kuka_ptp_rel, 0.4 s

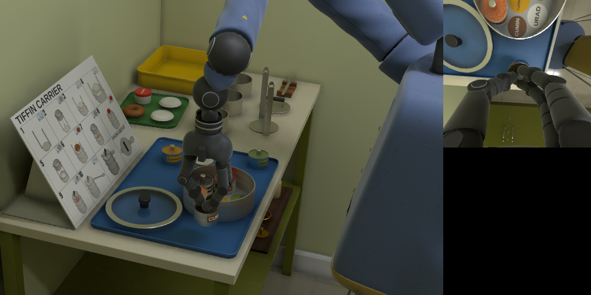R joints 121 2 -101 122 -65 21 16, 474 178 114, 0 0 -100, -96 -26 0, 0, tips 0 -11 177, 15 10 179, -15 9 178. Torso joints 556. Camera -228 1413 1011, 42 -77 -47, -86 -50 6

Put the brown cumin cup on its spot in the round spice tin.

PTP_REL {A1 2.24, A2 6.12, A3 -0.92, A4 2.72, A5 -0.11, A6 1.80, A7 -12.66}
SET_torso({t1 -0.9})
